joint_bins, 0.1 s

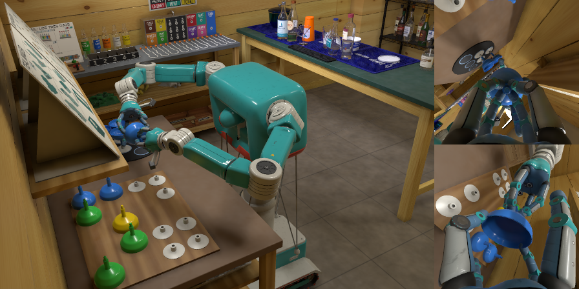R joints 88 50 -63 95 114 -40 36, 528 11 214, 18 85 -49, 89 8 46, 75, tips 0 -47 123, 86 0 116, 0 41 123, -86 0 117. L joints 67 61 -49 112 -85 27 83, 521 66 210, 38 -88 -27, 92 40 -2, 10, tips 0 12 124, 13 0 123, 0 -11 124, -11 0 123. Torso joints 319. Base. Camera 796 1289 871, -37 -79 -49, -89 45 -5

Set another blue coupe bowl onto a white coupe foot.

128 128 128 128 128 128 128 120 128 128 128 127 128 129 128 128 128 128 128 128 128 128 128 128 128 128 128 0 128 132 130 132 127 130 127 124 130 126 127 129 128 128 128 128
